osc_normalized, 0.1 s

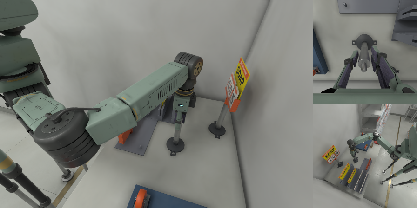R 749 139 137, 0 0 -100, 3 100 0, 35. Base. Camera 760 -304 562, -19 77 -61, 97 25 2

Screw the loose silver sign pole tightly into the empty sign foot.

[0.003, -0.003, 0.003, 0.000, -0.004, 0.279, 0.42, 0.000, 0.000, 0.000]
